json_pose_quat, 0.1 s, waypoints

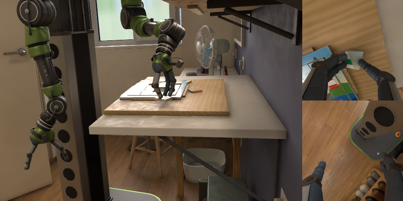R -105 -267 669, -8 11 -99, 67 74 3, 126, tips 0 -75 146, 12 74 147, -12 74 147. L 342 -103 917, 1 1 -100, -34 -94 -1, 26, tips 0 22 145, 12 -21 146, -12 -21 146. Base. Camera 669 -1126 1166, -34 91 -25, 94 33 -5
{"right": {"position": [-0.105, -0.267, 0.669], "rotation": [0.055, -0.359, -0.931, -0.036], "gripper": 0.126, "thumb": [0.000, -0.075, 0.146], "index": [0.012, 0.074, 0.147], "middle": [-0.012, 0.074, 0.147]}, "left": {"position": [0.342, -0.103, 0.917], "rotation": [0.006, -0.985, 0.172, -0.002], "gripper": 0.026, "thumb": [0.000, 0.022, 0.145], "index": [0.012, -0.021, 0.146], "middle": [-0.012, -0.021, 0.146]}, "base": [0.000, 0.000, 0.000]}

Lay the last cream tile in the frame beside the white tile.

{"right": {"position": [-0.105, -0.266, 0.669], "rotation": [0.050, -0.361, -0.930, -0.039]}, "left": {"position": [0.322, -0.058, 0.941], "rotation": [0.001, -0.996, 0.091, 0.000], "gripper": 0.011, "thumb": [0.000, 0.003, 0.138], "index": [0.012, -0.007, 0.141], "middle": [-0.012, -0.007, 0.141]}, "base": [-0.001, 0.000, 0.000]}
